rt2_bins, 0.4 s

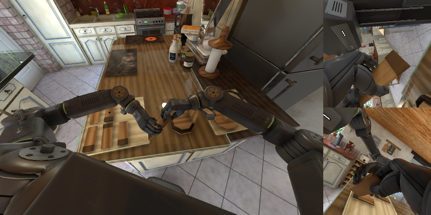R 362 81 221, -42 49 -76, -25 74 62, 8, tips 13 28 105, 20 47 106, 6 49 105, -8 34 55, -18 33 50. L 335 115 181, 27 -75 -60, 88 45 -17, 49, tips 13 -8 105, 18 -69 105, 3 -70 105, -10 -71 102, -23 -66 92. Base. Head 18 52. Camera 125 24 611, 58 19 -79, 31 -95 0

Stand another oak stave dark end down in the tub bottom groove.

0 128 128 128 128 128 128 255 128 131 127 128 126 127 128 126 127 128 128 128 128 128 128 128 128 128 128 128 128 147 128 128 128 128 128 128 128 128 128 128 128 128 128 128 128 128 128 128 128 128
